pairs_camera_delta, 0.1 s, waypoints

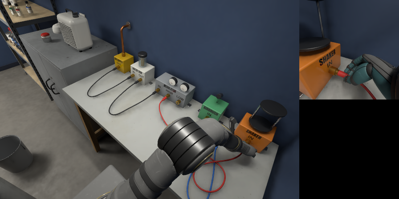R 413 210 673, 41 24 88, 74 48 -47, 5, tips 7 30 104, 18 47 103, 3 48 103. Base. Camera 651, 3 -72 -69

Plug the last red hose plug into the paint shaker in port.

position x=+0 y=+1 z=+0 rotation rx=+0.7 ry=-0.5 rz=-0.1 grip=-4 thumb thumb_x=+3 thumb_y=+4 thumb_z=-2 index index_x=-1 index_y=+0 index_z=-1 middle middle_x=+0 middle_y=+0 middle_z=-1 | base forward=+0 left=-1 turn_left=+0.0
